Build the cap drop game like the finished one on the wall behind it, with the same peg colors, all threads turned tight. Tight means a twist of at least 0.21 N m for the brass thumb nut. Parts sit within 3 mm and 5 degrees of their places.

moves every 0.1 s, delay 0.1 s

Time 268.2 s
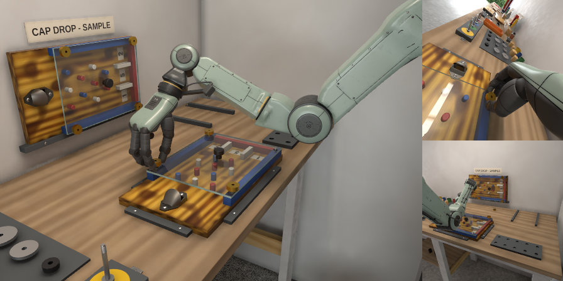C523 R462597451499600499427499431019t518536648i531574650m508575649r486552567e557571451

R500500500500511500500t501503500i500499500m500499500
Rt500499500i500501500m500501500
R500500500
Rt500499500i500501500m500501500
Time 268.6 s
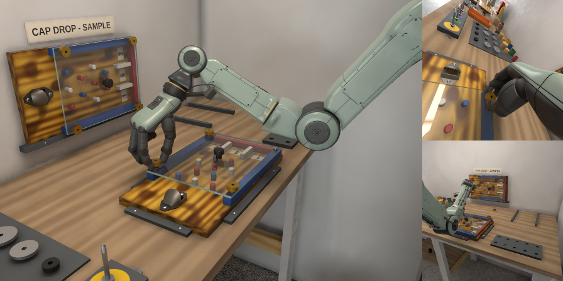C523 R462597451499600499417499445021t517535648i531575650m508575650r486552567e561573449

Ri500501500m500501500
Rt500497500i500503500m500503500
Rt501494500i500508500m500508500r500499504
Rr500498506
Rt502497500m500504500r500499506
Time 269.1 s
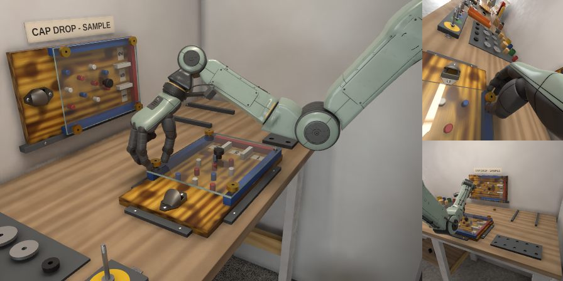C523 R462597451499600499417499445032t518530648i531581650m508582649r486551569e561573449

R500500499r500499507
R496500497500501501500r500499506
R492500494499501502500r500499505
R494499487499500502500
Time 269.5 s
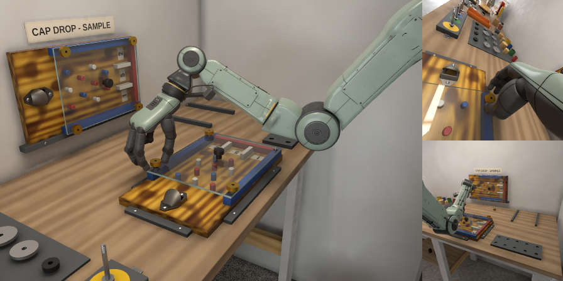C523 R461597450498600499416498445036t519528648i531584650m508584650r487549578e561573449

R497499480
R491500480t502506500r500500501
R482500485t502510499
R477500498t499512499
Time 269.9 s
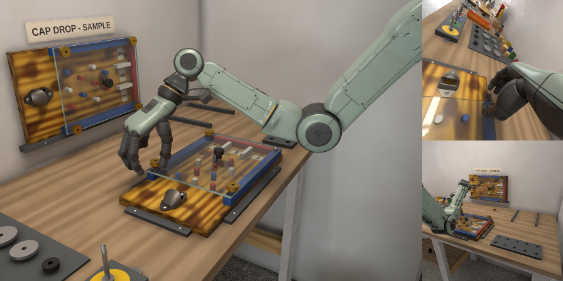C523 R458597443497600498416497445043t522522649i531584650m508584650r487549579e560574446

R479500511t496510499
R489499521
R500499523t494500500
R512500518t496497500
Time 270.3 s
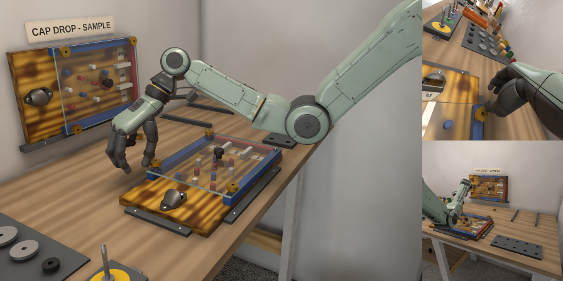C523 R451597447497600498416497445029t520536648i531584650m508584650r487549580e554569448

R520500510t497494501
R522501498t500491501
R519501488t504490502
R510501479t508493501
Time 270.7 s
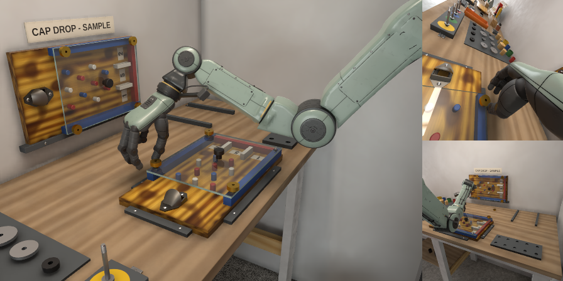C523 R458597450497600498416496445035t511530648i531584650m508584650r487549580e559572450

R498500476t511499501
R486500481t510505500
R478500491t506510499
R478500505t500512499
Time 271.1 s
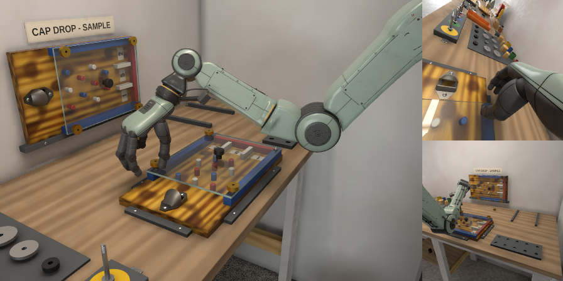C523 R457597442497600498416497445045t525520649i531584650m508584650r487549580e559573446

R483499517t496510499
R495500523t494505500
R507500523t492500500
R517501515t493495501
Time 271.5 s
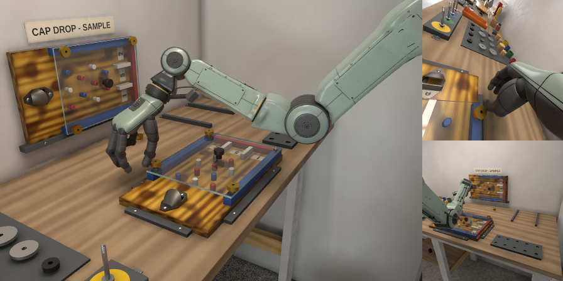C523 R452597448497600498416497445027t524538647i531584650m508584650r487549580e554569449

R523501504t495490502
R522501492t499487502
R515501481t504487502
R503501476t508494501
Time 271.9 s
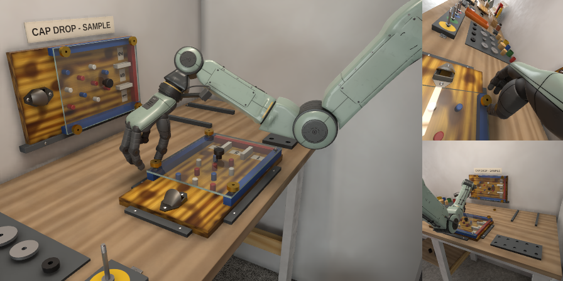C523 R459597450497600498416496445038t511527648i531584650m508584650r487549580e559573449

R491501478t510501501
R480500488t508508500
R476500500t504512499
R481500512t498514499
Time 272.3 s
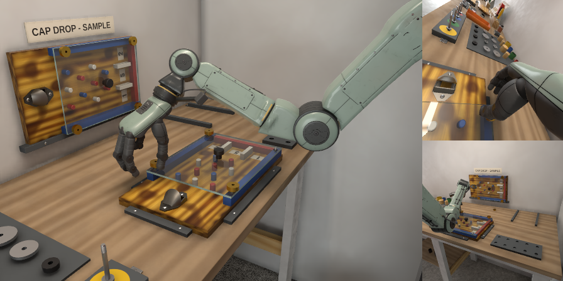C523 R455597442498600498416497445045t526520650i531584650m508584650r487549580e558572446

R489499521t495511499
R502499523t493505499
R514501520t491498500
R521501510t491492501
